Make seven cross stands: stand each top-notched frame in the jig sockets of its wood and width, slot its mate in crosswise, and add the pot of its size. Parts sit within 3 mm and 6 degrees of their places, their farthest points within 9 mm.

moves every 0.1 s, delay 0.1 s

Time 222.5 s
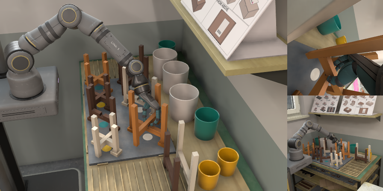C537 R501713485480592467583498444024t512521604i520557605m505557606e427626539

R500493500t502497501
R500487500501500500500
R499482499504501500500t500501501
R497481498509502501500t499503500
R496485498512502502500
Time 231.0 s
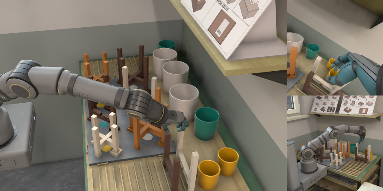C537 R519676433502595531598493516025t513521605i520558606m506558605e417626430

R500548500
R499560500
R499566500
R499566500
R500561500
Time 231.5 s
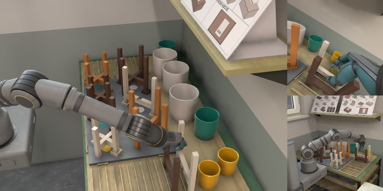C537 R519699433502595531598493516025t513521605i520558606m506558605e419632426

R500551501
R500540500
R500527500
R500518500
R500510500
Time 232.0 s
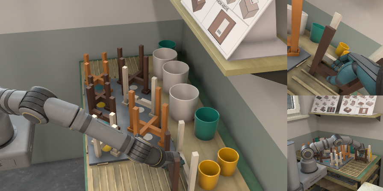C537 R519719433502595531598493516025t513521605i520558606m506558605e422644424

hold
hold
Rt500503500i500495500m500497500
Rt500505500i500493500m500494500
Rt500505500i500493500
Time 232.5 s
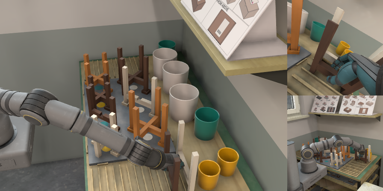C537 R519721433502595531598493516022t513522605i520556606m506557606e423645424

Rt500505500i500493500m500494500
Rt500505500i500493500m500494500
Rt500500499i499498499m500494499
Rt501508497i498494497m500497498
Rt501517495i498492497m499495497
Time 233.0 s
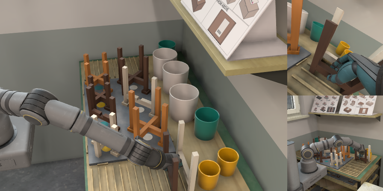C537 R519721433502595531598493516014t513523605i520550606m506550606e423645424

Rt502523492i498490496m499493496
hold
Ri498489496
hold
Rt502520493
hold
R499498500
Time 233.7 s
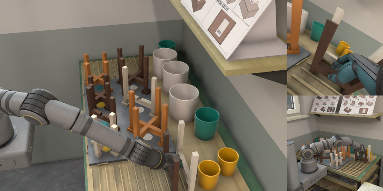C537 R519721433502595531598493516011t512526604i520550606m505550605e423645424

R499494500
R499487500
R497477500
R494468499
R495454500
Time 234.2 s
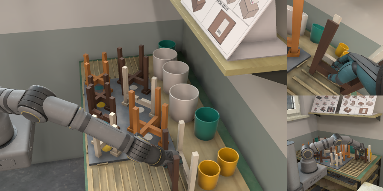C537 R518716433502595531598492516011t512526604i520550606m505551605e422642424

R498444503500501500500
R502436508
R505435514500502500500
R507435520500503500500
R509438527500504500500
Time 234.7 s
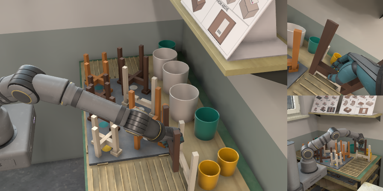C537 R518690436503595530599492514011t512526604i520550606m505551605e418628427

R511442534500504500500
R512446540500505500500
R512452547501507500500
R511457553501508500500
R508464558501509500500
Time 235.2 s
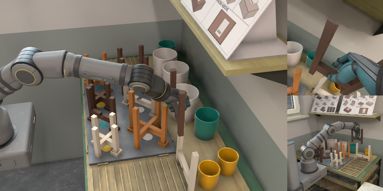C537 R524664456506595531600492505011t512526604i520550606m505551605e417621442

R505470561500510501500
R499478563501512501500
R492484565501514500500
R481492564501515500500
R471497560501515500500
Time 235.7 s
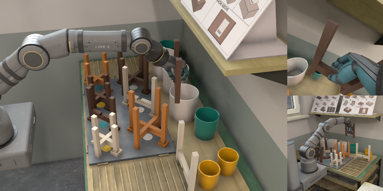C537 R524655481510595530599493488011t512526604i520550606m505551605e416619456

R459503552501516500500t504520493m499491496
R450506543501516500500
R441508532501515501500
R437511524501513501500
R435514515501512501500
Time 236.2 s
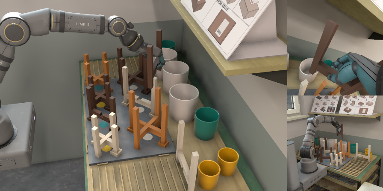C537 R504657502517594528594494466011t513526604i520550606m504550605e399607471

R435517510501512501500
R435520505500511501500
R436524501500510501500
R438529498500509501500
R441534496500508501500
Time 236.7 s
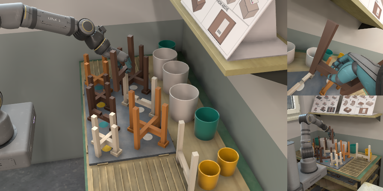C537 R476666506521594527587494450011t513526604i520550606m504550605e379598469

R447541495500507501500
R454547494500506501500
R468548495
R481545496
R492535498500501501500
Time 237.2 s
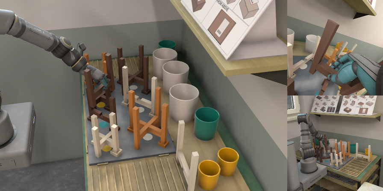C537 R455685505523594525582495443011t513526604i520550606m504550605e373596464

R497524498
R499512499
hold
hold
R501499499
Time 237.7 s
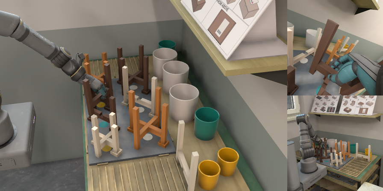C537 R453693504523594525582496442011t513526604i520550606m504550605e374598471

Rt502520493
hold
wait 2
R502499500
hold
hold
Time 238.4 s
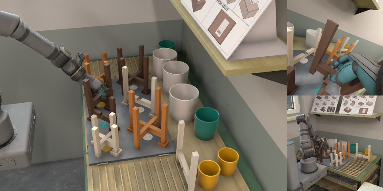C537 R453693504523594525582496442011t512526604i520550606m504550605e374598471

hold
R501505498498502501500
R501512498497503502500
R501525498496502502500
R500535499
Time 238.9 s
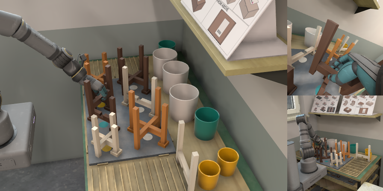C537 R454696504522595522580495441011t512526604i520550606m504550605e375599473

R500537499499500501500
R500530499
R501521499
R501514499
hold
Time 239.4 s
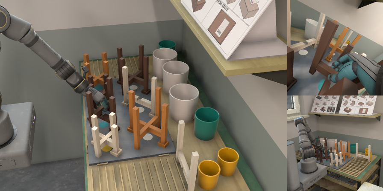C537 R454709504521596521580495440011t512526604i520550606m504550605e377605486

hold
R500500499
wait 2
R501500499
R501501499
R501502499
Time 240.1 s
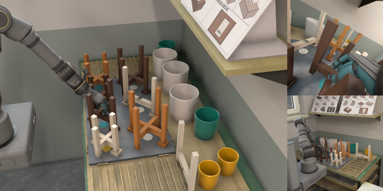C537 R454711504521596521580495441011t512526604i520550606m504550605e377606488

R500503499
R500504499
R500504499
R501504499
R501504500
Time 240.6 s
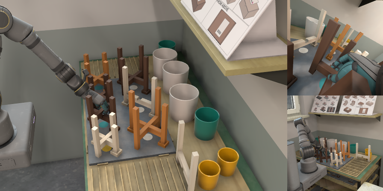C537 R454713504521596521580495440011t512526604i520550606m504550605e377608489

hold
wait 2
Rt501515495i498491497m500493497
Rt500505499i499497499m500498499
Rt500499500i500501500m500501500
Rt500499500
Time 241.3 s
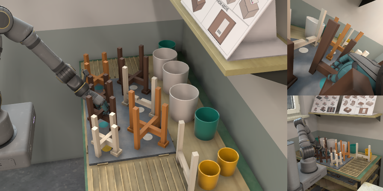C537 R454713504521596521580495440012t512526605i520550606m505550605e378608490

Rt500499500i500502500m500502500
Rt500498500i500502500m500503500
Rt500495500i500507500m500506500
Rm500507500
Rt501498499m501506500
Ri500501499m501505500
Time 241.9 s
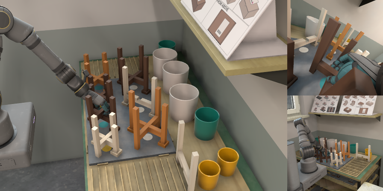C537 R454713504521596521580495441025t512520605i520557606m505557605e378608490

R501499499t501501500m501500500
R500493499
R500484499m500498500
R500472499
R501463499
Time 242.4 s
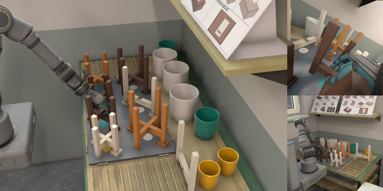C537 R454711504521596521580495441025t513521604i520557605m506558605e377607488

R500458499500499502500
R500458500499499504500
R499468500498499508500
R498481501498499511500
R497499502498498513500
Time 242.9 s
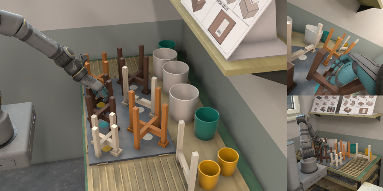C537 R453694504517597520581498441024t513521604i520557605m506558605e376599473

R497511502498497514500
R498520502497497515500
R498524502497498515500
R498525502497498514500
R497524501498498513500
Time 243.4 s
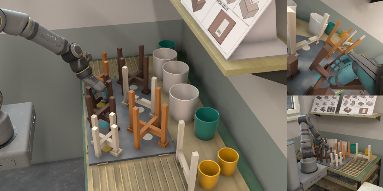C537 R451699505495599516582514444024t513521604i520557605m506558605e380600475

R498519501499498511500
R499513500499499508500
R499507500
hold
R500500499
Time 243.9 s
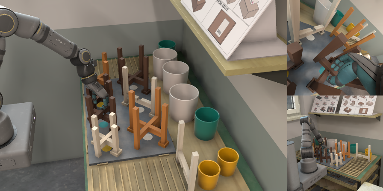C537 R450707506480597514580525445024t513521604i520557605m506558605e386604479

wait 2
R500502499
R500505499
R500507499
R501508499
R501510499
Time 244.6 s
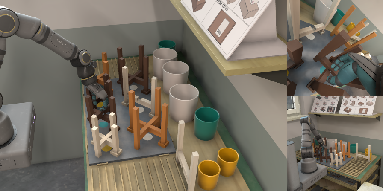C537 R450708506480597514580525445024t513521604i520556605m506558605e387604480

R502511498
R502512498i500504502
R501512499i500505502m500502502
R499513500i500505502m500502502
R499512499
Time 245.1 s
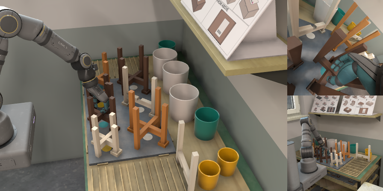C537 R450711505480597514580524445022t513521605i520555605m505556604e388606481

R500509499i501506501m500502501
R500507499
Rm500503501
Ri501508502m500504501
hold
R499505499i501509502m500505502
R499499499i502510502
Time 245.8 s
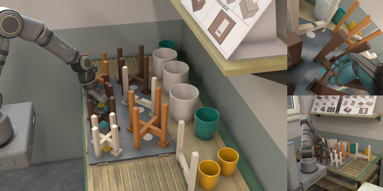C537 R450713505481597514580524445022t513521605i519555605m505556605e389607483

R499491499
R500474499i502510501m500504501
R501456499i500503500m500500499
R502442497500499500500i499496499m500498499
R505438494499498500500i499494499m500497499
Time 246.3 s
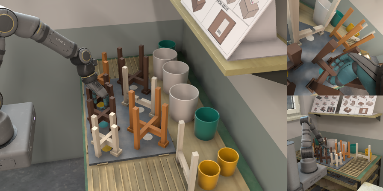C537 R450703505480597514580524445029t513521605i521564606m505560606e386604478

R512439486498496499500i499495499
R519445477497493499500i500497500
R527454466495490498500
R533465459493487498500i500499500
R537476454492486497500
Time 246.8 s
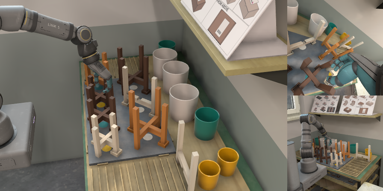C537 R457678496481598508585520452025t513521605i520558606m505558605e380598466

R540484452492485497500
R541491450492485496500
R541496450492484496500
R541501449492484496500
R540504449492484497500
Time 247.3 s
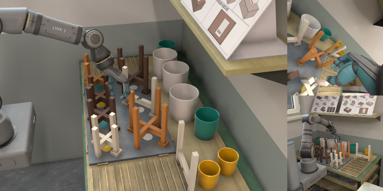C537 R475673474486599492595511471024t513521605i520557605m505558605e383598463

R541505449492485496500
R540506450492485496500
R540506450492484496500
R540507449492484496500
R540506449493484496500
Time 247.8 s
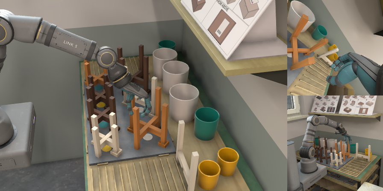C537 R492675451494597477600505494024t513521605i520557605m505558605e394601461

R539506451493485496500
R535505456493486497500
R529505463494488497500
R521503473496491498500
R513502482497495498500
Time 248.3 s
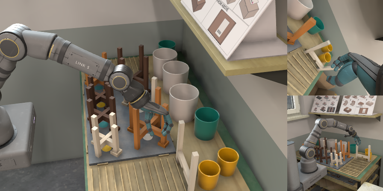C537 R508678431504594467599501515024t513521605i520557605m505558605e406608451

R507500492
R502500497499499499500
hold
hold
R500500500
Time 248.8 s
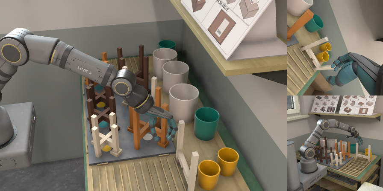C537 R511678427507594465598500518024t513521605i520557605m505558605e408610448

hold
hold
R500500501
R500501501
hold
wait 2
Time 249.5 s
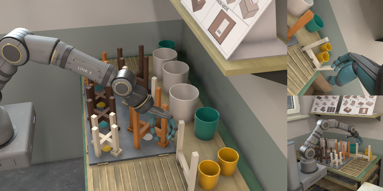C537 R511678428507594465598500518024t513521605i520557605m505558605e408610448

B501501500
B508505500
B521513500
B534522499
B542528499
B543528499
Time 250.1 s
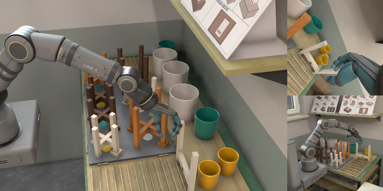C537 R516678433507594466598499518024t513521605i520557605m505558605e415611454

B537524500
B525516500
hold
hold
R497498497
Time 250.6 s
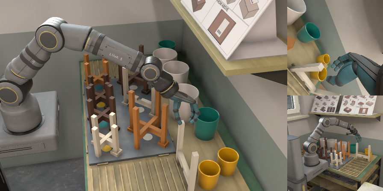C537 R530679447506593465598500518024t513521605i520557605m505558605e427610467

hold
hold
hold
hold
R500506497
